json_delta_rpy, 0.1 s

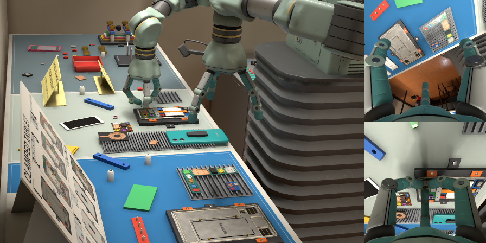R 486 -236 32, 0 0 -100, -87 49 0, 11, tips 0 -13 132, 13 7 132, -12 6 133. L 409 262 221, 0 0 -100, 0 -100 0, 142, tips 0 82 147, 71 -41 147, -71 -41 147. Base. Camera 786 1410 696, -23 -89 -39, -97 22 6

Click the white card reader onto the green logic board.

{"right": {"position": {"x": 0.3, "y": 0.7, "z": -0.9}, "grip": 0.00}}
